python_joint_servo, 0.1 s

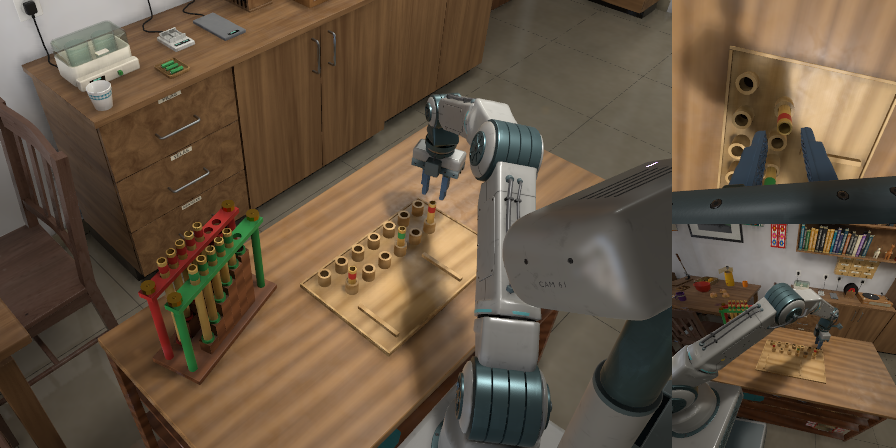R joints 55 56 16 65 -15 62 -143, 507 -480 133, 0 0 -100, -97 -25 0, 32. Torso joints 596. Base. Camera -96 516 1119, 49 -53 -69, -74 -68 0
arm.servo_j([0.967, 0.972, 0.287, 1.127, -0.266, 1.080, -2.498])
arm.gripper.move(0.032)
torso.move(0.596)
base.move(0.000, 0.000, 0.000)

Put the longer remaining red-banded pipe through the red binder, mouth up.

arm.servo_j([0.968, 0.984, 0.283, 1.135, -0.271, 1.056, -2.496])
